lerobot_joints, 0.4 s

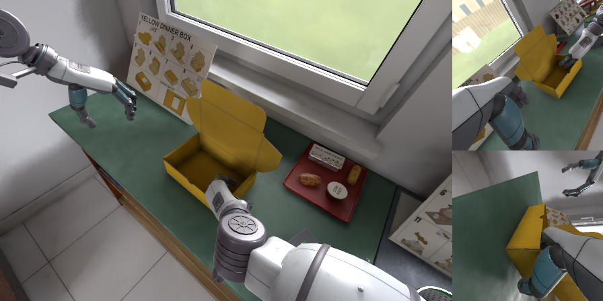R joints 115 20 -106 95 21 -48 26, 849 115 803, 68 -25 -69, 36 93 2, 54, tips 21 23 153, 31 102 152, 6 93 154. L joints 92 59 -43 75 89 -74 -32, 833 503 946, 0 0 -100, -78 63 -1, 77, tips 21 -9 153, 30 -106 155, 5 -106 154. Torso joints 370. Base. Camera 551 49 1347, 61 23 -76, 42 -91 6
{"right_j1.pos": 115.2, "right_j2.pos": 20.1, "right_j3.pos": -106.1, "right_j4.pos": 94.8, "right_j5.pos": 20.7, "right_j6.pos": -48.3, "right_j7.pos": 25.6, "right_grip.pos": 46, "right_thumb_x.pos": 21.3, "right_thumb_y.pos": 23.1, "right_thumb_z.pos": 153.0, "right_index_x.pos": 30.7, "right_index_y.pos": 102.0, "right_index_z.pos": 152.5, "right_middle_x.pos": 5.8, "right_middle_y.pos": 93.3, "right_middle_z.pos": 154.3, "left_j1.pos": 91.6, "left_j2.pos": 59.4, "left_j3.pos": -42.6, "left_j4.pos": 75.3, "left_j5.pos": 89.3, "left_j6.pos": -73.6, "left_j7.pos": -32.3, "left_grip.pos": 64, "left_thumb_x.pos": 20.9, "left_thumb_y.pos": -9.2, "left_thumb_z.pos": 153.2, "left_index_x.pos": 29.8, "left_index_y.pos": -106.5, "left_index_z.pos": 154.5, "left_middle_x.pos": 5.4, "left_middle_y.pos": -106.1, "left_middle_z.pos": 154.3, "t1.pos": 369.8, "forward.pos": 0.0, "left.pos": 0.0, "turn_left.pos": 0.0}

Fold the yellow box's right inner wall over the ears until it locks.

{"right_j1.pos": 115.2, "right_j2.pos": 20.1, "right_j3.pos": -106.1, "right_j4.pos": 94.8, "right_j5.pos": 20.5, "right_j6.pos": -48.5, "right_j7.pos": 25.6, "right_grip.pos": 76, "right_thumb_x.pos": 21.1, "right_thumb_y.pos": 4.5, "right_thumb_z.pos": 153.1, "right_index_x.pos": 31.4, "right_index_y.pos": 123.4, "right_index_z.pos": 152.1, "right_middle_x.pos": 5.8, "right_middle_y.pos": 111.4, "right_middle_z.pos": 154.2, "left_j1.pos": 91.6, "left_j2.pos": 59.3, "left_j3.pos": -42.6, "left_j4.pos": 75.3, "left_j5.pos": 89.3, "left_j6.pos": -73.6, "left_j7.pos": -32.3, "left_grip.pos": 65, "left_thumb_x.pos": 21.0, "left_thumb_y.pos": -9.4, "left_thumb_z.pos": 153.3, "left_index_x.pos": 30.1, "left_index_y.pos": -106.8, "left_index_z.pos": 154.3, "left_middle_x.pos": 5.4, "left_middle_y.pos": -106.1, "left_middle_z.pos": 154.3, "t1.pos": 369.7, "forward.pos": 0.0, "left.pos": 0.0, "turn_left.pos": 0.0}
